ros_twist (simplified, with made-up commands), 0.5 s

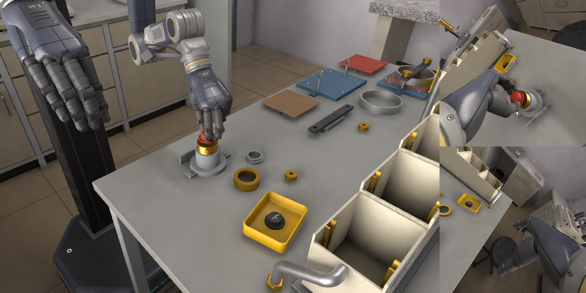R 469 -156 284, 0 0 -100, 100 0 0, 96, tips 15 -12 123, 21 106 124, 4 106 125, -13 107 122, -28 104 102. L 448 105 98, 0 0 -100, -96 27 0, 22, tips 15 -29 124, 24 -65 125, 6 -66 124, -10 -42 56, -22 -42 51. Base. Camera 911 -304 506, -58 56 -59, 70 71 -1

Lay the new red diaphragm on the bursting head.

right_twist: {linear: {x: 0.000, y: 0.000, z: 0.000}, angular: {x: 0.00, y: 0.00, z: 0.00}}
right_gripper: {position: 0.096}
right_thumb: {thumb_x: 0.000, thumb_y: 0.000, thumb_z: 0.000}
right_index: {index_x: 0.000, index_y: 0.000, index_z: 0.000}
right_middle: {middle_x: 0.000, middle_y: 0.000, middle_z: 0.000}
right_ring: {ring_x: 0.000, ring_y: 0.000, ring_z: 0.000}
right_little: {little_x: 0.000, little_y: 0.000, little_z: 0.000}
left_twist: {linear: {x: -0.001, y: 0.003, z: -0.016}, angular: {x: 0.00, y: 0.00, z: 0.00}}
left_gripper: {position: 0.007}
left_thumb: {thumb_x: 0.000, thumb_y: 0.000, thumb_z: 0.000}
left_index: {index_x: 0.000, index_y: 0.000, index_z: 0.000}
left_middle: {middle_x: 0.000, middle_y: 0.000, middle_z: 0.000}
left_ring: {ring_x: 0.000, ring_y: 0.000, ring_z: 0.000}
left_little: {little_x: 0.000, little_y: 0.000, little_z: 0.000}
cmd_vel: {linear: {x: 0.000, y: 0.000}, angular: {z: 0.000}}
